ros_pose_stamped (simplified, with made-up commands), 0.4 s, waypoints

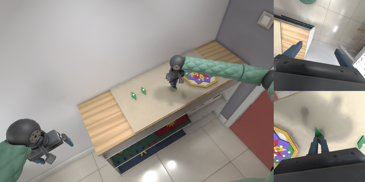R 740 -343 72, 0 0 -100, 10 100 0, 11. L 626 397 323, 0 0 -100, 0 100 0, 110. Base. Camera 263 186 990, 51 -26 -82, -55 -83 -8
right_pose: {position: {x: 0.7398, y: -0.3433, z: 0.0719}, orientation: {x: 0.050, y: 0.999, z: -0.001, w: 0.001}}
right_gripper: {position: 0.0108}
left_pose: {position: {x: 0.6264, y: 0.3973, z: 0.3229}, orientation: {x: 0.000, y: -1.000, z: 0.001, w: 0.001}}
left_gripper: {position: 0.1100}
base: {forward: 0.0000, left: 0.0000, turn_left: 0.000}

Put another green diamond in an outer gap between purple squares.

right_pose: {position: {x: 0.7154, y: -0.4386, z: 0.0730}, orientation: {x: -0.055, y: 0.998, z: -0.001, w: -0.002}}
right_gripper: {position: 0.0000}
left_pose: {position: {x: 0.6258, y: 0.3956, z: 0.3238}, orientation: {x: 0.000, y: -1.000, z: 0.000, w: 0.001}}
base: {forward: 0.0000, left: 0.0000, turn_left: 0.001}
